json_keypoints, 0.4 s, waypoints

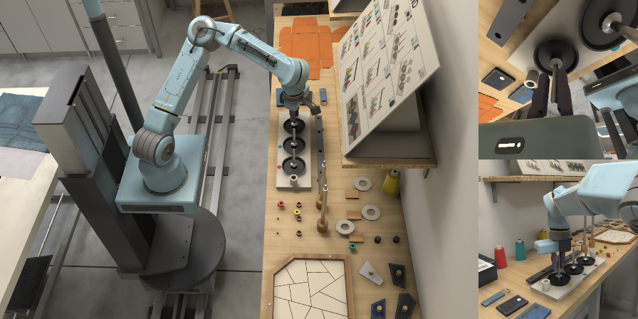R 524 124 74, 0 1 -100, -45 -89 -1, 14. Base. Camera 535 -960 1169, -13 63 -77, 99 8 -10
{"arm": {"points": [524.1, 123.0, 194.4, 531.9, 138.9, 74.5, 516.6, 108.8, 74.2]}, "base": [0.0, 0.0, 0.000]}

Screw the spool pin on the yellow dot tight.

{"arm": {"points": [526.5, 118.6, 194.3, 524.4, 137.0, 74.6, 528.7, 103.0, 74.2]}, "base": [0.0, 0.5, 0.000]}
